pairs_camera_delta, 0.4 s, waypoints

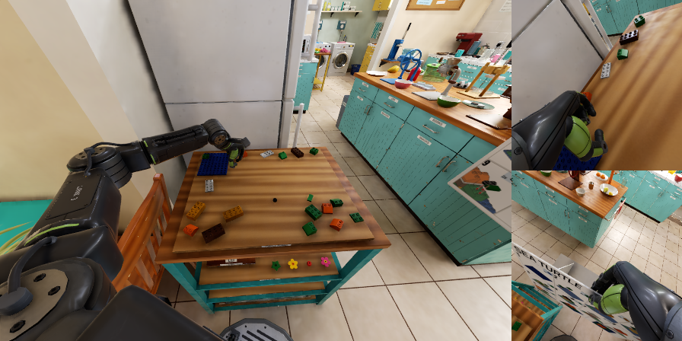R 640 -34 149, -35 53 77, 93 12 34, 0, tips 16 40 124, 22 53 125, 4 53 125, -12 52 121, -27 50 109. L -79 -30 739, 0 77 64, -37 59 -72, 16, tips 17 -25 107, 17 -68 107, 6 -44 74, -10 -40 66, -22 -39 59. Base. Head 24 41. Camera 1362, 0 -75 -66

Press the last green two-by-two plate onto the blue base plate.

R: position x=+0 y=+0 z=-1 grip=+1 thumb thumb_x=+3 thumb_y=+19 thumb_z=-8 index index_x=-2 index_y=-14 index_z=-6 middle middle_x=+0 middle_y=-4 middle_z=-2 ring ring_x=+1 ring_y=-2 ring_z=-1 little little_x=+1 little_y=+0 little_z=-1 | L: position x=+142 y=+52 z=-64 rotation rx=+0.2 ry=+14.3 rz=+12.5 grip=-1 thumb thumb_x=+1 thumb_y=+0 thumb_z=+1 index index_x=+0 index_y=+0 index_z=+0 middle middle_x=+0 middle_y=+0 middle_z=-1 ring ring_x=+0 ring_y=+0 ring_z=+0 little little_x=+0 little_y=+0 little_z=+1 | base forward=+0 left=+0 turn_left=+0.0
